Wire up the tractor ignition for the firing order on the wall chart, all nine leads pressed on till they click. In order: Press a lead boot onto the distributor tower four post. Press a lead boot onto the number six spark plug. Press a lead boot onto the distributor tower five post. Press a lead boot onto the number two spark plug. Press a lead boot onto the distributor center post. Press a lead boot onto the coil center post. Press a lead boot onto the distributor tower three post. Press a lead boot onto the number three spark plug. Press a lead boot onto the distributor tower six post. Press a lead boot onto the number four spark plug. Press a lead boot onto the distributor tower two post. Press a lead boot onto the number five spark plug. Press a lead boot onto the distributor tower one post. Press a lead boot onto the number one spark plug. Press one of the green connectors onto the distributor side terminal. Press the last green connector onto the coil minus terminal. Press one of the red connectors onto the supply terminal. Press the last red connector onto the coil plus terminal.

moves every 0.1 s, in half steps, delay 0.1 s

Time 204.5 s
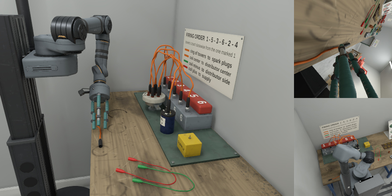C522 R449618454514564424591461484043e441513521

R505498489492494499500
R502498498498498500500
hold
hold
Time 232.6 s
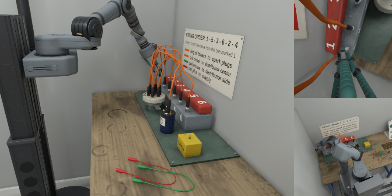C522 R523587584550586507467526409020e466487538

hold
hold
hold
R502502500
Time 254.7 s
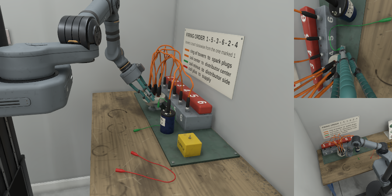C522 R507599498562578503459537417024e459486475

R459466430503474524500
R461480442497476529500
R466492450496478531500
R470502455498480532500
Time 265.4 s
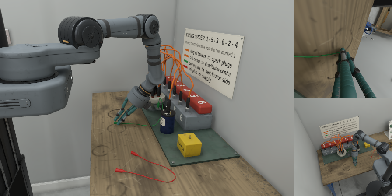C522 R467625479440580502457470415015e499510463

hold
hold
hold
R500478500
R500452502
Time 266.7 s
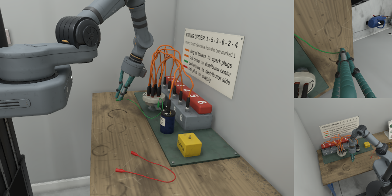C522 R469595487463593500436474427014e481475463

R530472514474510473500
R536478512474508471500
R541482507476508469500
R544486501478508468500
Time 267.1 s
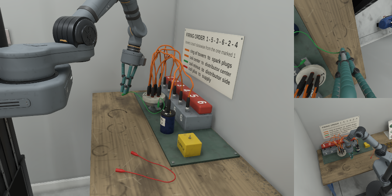C522 R476587490483597484425477438014e471472467

R547492492480506466500
R551494486482506466500
R552496483485506464500
R554498481491506463500
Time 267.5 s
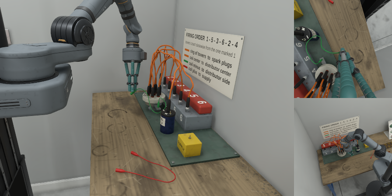C522 R486585489505596471417488445014e466473471

R554500479495506460500
R554500477495506460500
R555502475495504462500
R557504475495504462500
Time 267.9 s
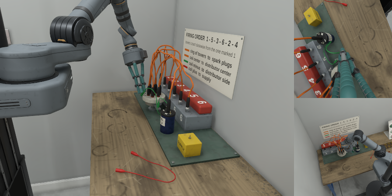C522 R497585484529590467414510450014e463473473

R561504472495506462500
R565504470491506463500
R571506467487506463500
R574508467484506466500
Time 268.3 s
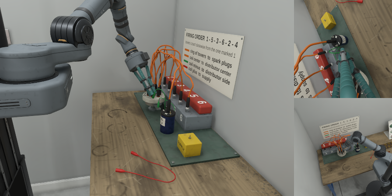C522 R508585479548580463416528452014e463477476

R569510467484506472500
R555516473485504478500
R532522484490500487500
R509526495
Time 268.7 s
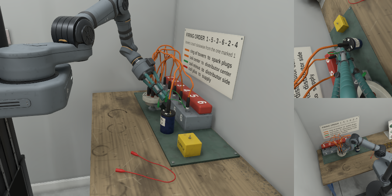C522 R523588472561563452422540452014e467489480

R500518498
R500506498500500500500
hold
hold
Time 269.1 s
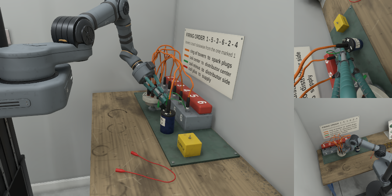C522 R524591472562562452422540451014e468493482

hold
hold
R498506502
R498512502
R498512500
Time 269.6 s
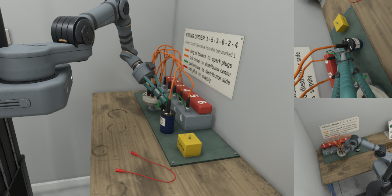C522 R524592472562562452422540452014e468494482

R500508498
R501506496
R503506496
R504508498
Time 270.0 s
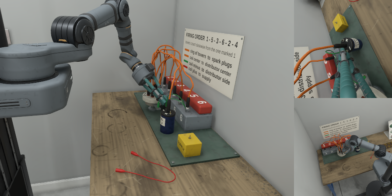C522 R523593472562561452423541451014e468495482

R506508499
R502508502
R500508502
R498510500
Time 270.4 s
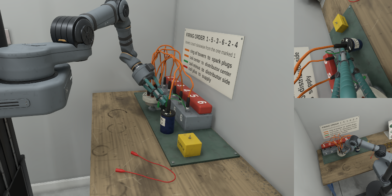C522 R524593472562561451422541452014e468496483

R498510496
R501510494
R505510493
R503512496
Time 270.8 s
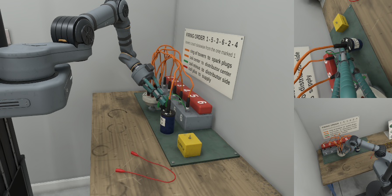C522 R523593472563561452423541451014e467496483

R504512498
hold
hold
R504506498
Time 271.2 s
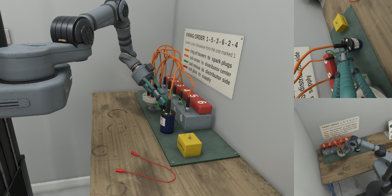C522 R523593472563561451423541451014e468496483

R504500498
R500498500
R499496504
R498498502
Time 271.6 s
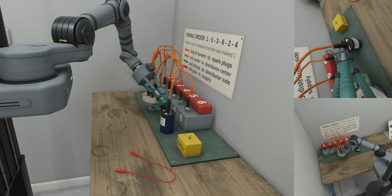C522 R523593472562562452422540452014e468495482

R500504500
R501506496
R503506496
R504506498
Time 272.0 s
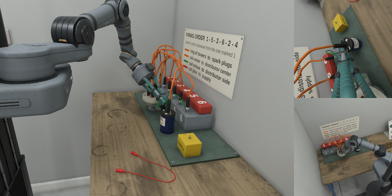C522 R523593472562562452422540451014e468495482

R506508499
R502508502
R500508502
R498508500
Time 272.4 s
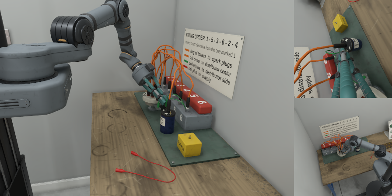C522 R523593472562561451422541452014e468496483

R498508496
R501508496
R503510496
hold
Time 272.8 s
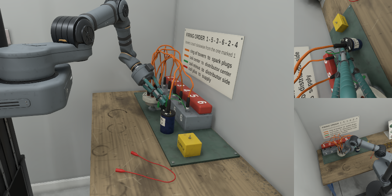C522 R523593472563561452423541451014e467496483

R502512498
hold
hold
R502506498
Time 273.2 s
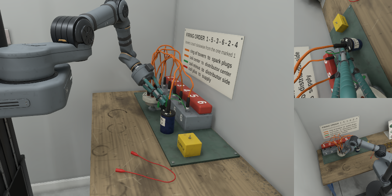C522 R523593472563560451423541451014e467496483

R502500500
R500498502
R500496504
R500500504
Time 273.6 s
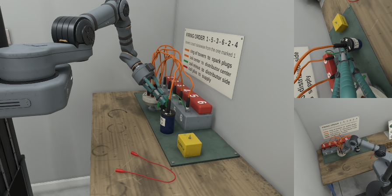C522 R523593473562562452422540452014e468495482

R500504500
R501506496
R503506496
hold
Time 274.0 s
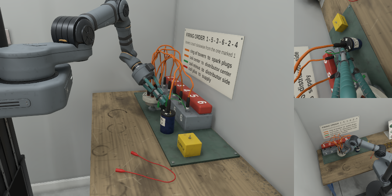C522 R523593473562562452423541451014e468495483

R506508497
R502508500
R500508502
R498508498
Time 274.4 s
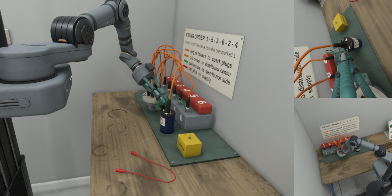C522 R523593473563561451423541452014e468496483

R498508496
R501510494
R503510494
R503512496
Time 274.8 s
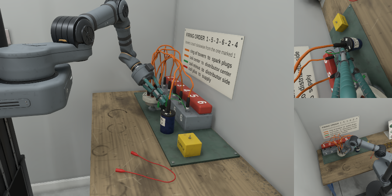C522 R523593473563561452423541451014e467496483

R502512498
hold
hold
R502506498
R502500498
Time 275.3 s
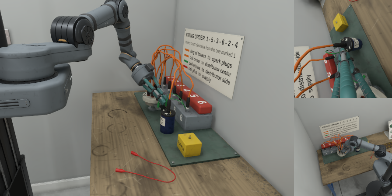C522 R523593473563560451423541451014e467496483

R500498496
hold
R500500496
R502502498
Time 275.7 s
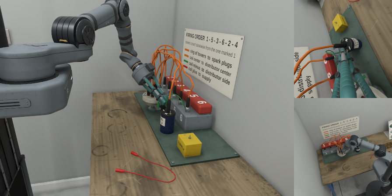C522 R523593472562562452422540452014e468495482

R501506496
R501506496
R504508498
R504508500
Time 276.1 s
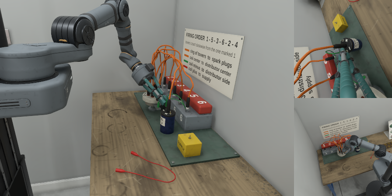C522 R523593472563561452423541451014e468495482

R502508502
R498508502
R498508500
R498510496
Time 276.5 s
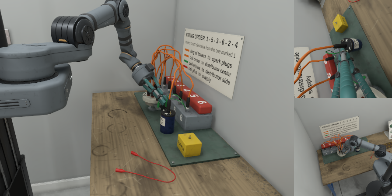C522 R523593472563561451423541452014e468496483

R501510496
R503510496
hold
R502512498
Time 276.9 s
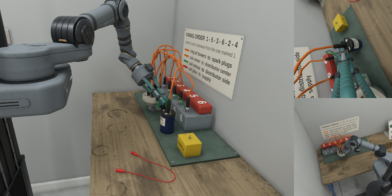C522 R523593472563561452423541451014e467496483

hold
hold
R502506498
R502500500
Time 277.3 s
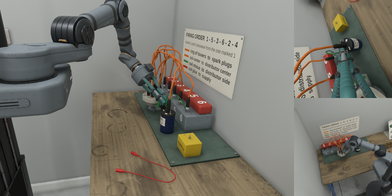C522 R523593472563560452423541451014e467496483

R500498504
R499496508
R499498506
R500504500
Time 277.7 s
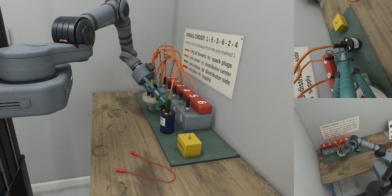C522 R523593473562562452422540452014e468495482

R501508496
R503506496
R504506498
R506508499
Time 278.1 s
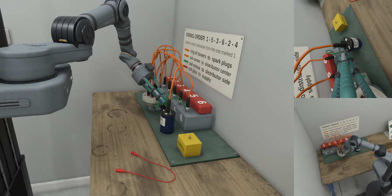C522 R523593473562561452422541452014e467496483

R502508502
R500508502
R498508500
R498508496
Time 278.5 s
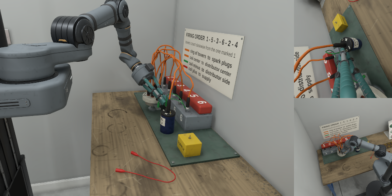C522 R523593473562561451423541452014e467496483

R501510496
R503510496
hold
R504512498
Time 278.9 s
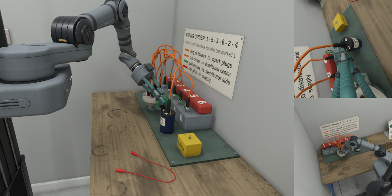C522 R523593473563561452423541451014e467496483

hold
hold
R502506498
R502500498
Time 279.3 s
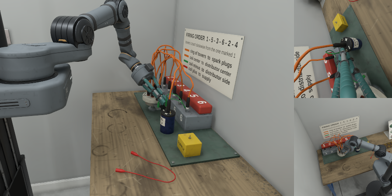C522 R523593473563561451423541451014e467497483

R502494498
R502488498
R500490500
hold
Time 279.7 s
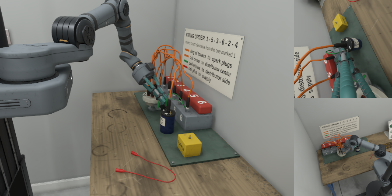C522 R523592473562562452422540452014e468494482

hold
hold
hold
R502504498507500507500e507482495
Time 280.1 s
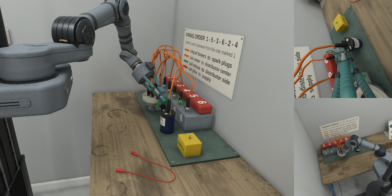C522 R523591473562562452422540452014e468494482

R503508496512500513500
R503508494509500511500
R503506494
R503506496
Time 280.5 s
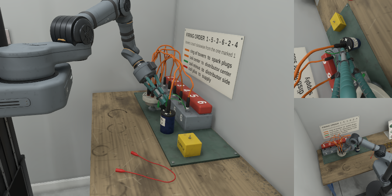C522 R524592472558568455420538454014e470490480

R502506498
R504506500
R504504501
R502502504
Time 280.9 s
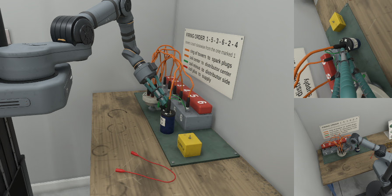C522 R524593471558568455420538454014e470491480

R499502504
R498502502500500500500
R498504498
R500504498
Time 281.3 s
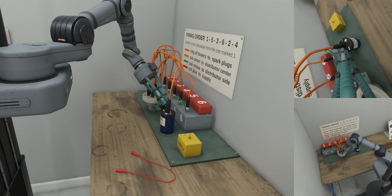C522 R524593471558568455420538454014e470491480

R501502496
R502504498
R500504500
R500504502
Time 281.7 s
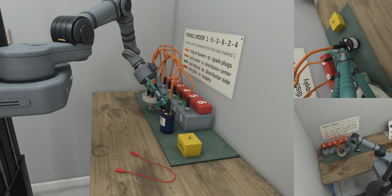C522 R524594471558568455420538454014e471491480

hold
hold
R502512500
R504518498
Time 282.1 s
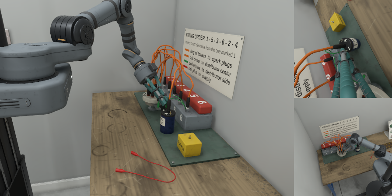C522 R524594471558568455420538454014e470491480

R505522495
R507528495
R509532495
R509534495e515522494
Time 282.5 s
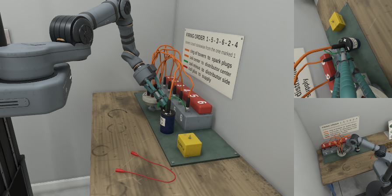C522 R524596472559567455420539453014e470494481

R507530493e517520488
R509528491e516512486
R511524489
R513522490
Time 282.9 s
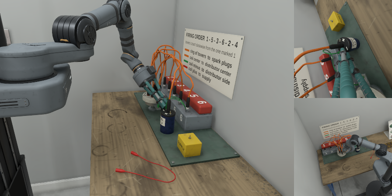C522 R524597472560566455421539453014e471496480

R511516493
R507510495
R505504495
R504498498
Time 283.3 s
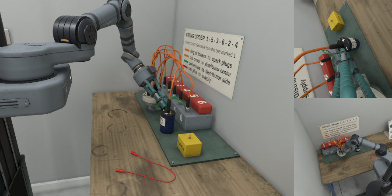C522 R524597472559567455420538454014e471495480

hold
hold
R504498498500500498510
hold
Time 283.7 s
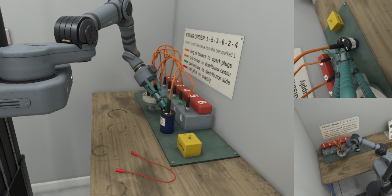C522 R524597472557569455419537454014e471494479

hold
R502500498
R498498500
R485486510
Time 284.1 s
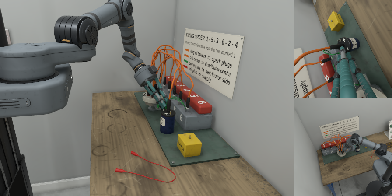C522 R524597471558568455420538454024e472494479

R470472522500500502500
R443472531507500511500
R420478536515500520500
R407488530518500528500
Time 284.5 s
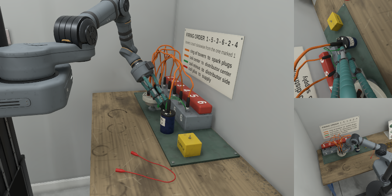C522 R518592476556571457419536455024e467489479

R407494515518500532500
R429492483518500534500
R453488449517502536500
R476486432515502538500
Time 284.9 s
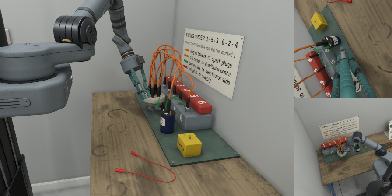C522 R499590478539586468413524457024e462475473

R489486429513504539500
R498486434511504539500
R500486437513504539500
R505486439513506539500
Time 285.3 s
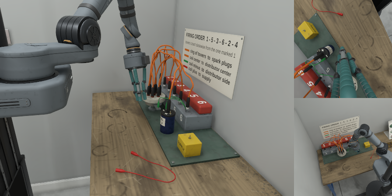C522 R496587466518595475409507460024e472464457

R507486439513506539500
R509488440515506536500
R511488440518506534500
R511488438520508534500
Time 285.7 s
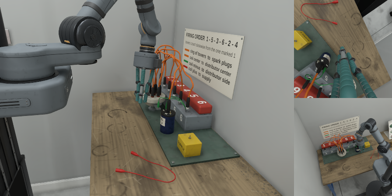C522 R497584451488598486409483462024e485460440

R509488438522508534500
R511490438526508529500
R513494438527506527500
R510498436529504525500
